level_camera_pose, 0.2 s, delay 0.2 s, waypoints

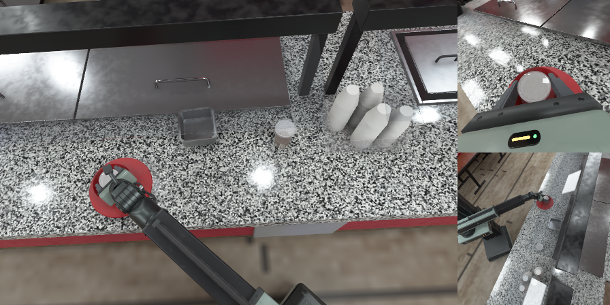R -454 938 362, -59 64 49, 64 0 77, 72. Camera 1015, -4 90 43, 100 4 0
R387734341441564549564500577072

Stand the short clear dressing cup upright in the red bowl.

R387735341441565549564499577090
